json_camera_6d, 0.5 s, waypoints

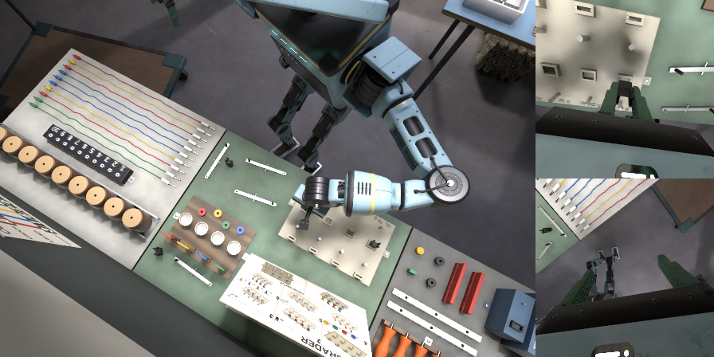R -310 -505 927, 0 31 95, -66 -72 24, 110. L 135 98 1029, 1 30 95, -83 -53 17, 24. Base. Camera 1107, 0 -31 -95
{"right": {"position": [-0.310, -0.505, 0.927], "rotation": [-0.755, 0.625, -0.199, -0.656, -0.717, 0.236], "gripper": 0.110}, "left": {"position": [0.135, 0.098, 1.029], "rotation": [-0.559, 0.791, -0.249, -0.829, -0.531, 0.173], "gripper": 0.024}, "base": [0.000, 0.000, 0.000]}

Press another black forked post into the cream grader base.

{"right": {"position": [-0.310, -0.505, 0.927], "rotation": [-0.755, 0.625, -0.199, -0.656, -0.717, 0.236], "gripper": 0.110}, "left": {"position": [0.269, 0.164, 1.023], "rotation": [-0.495, 0.828, -0.262, -0.869, -0.468, 0.160], "gripper": 0.000}, "base": [0.000, 0.000, 0.000]}
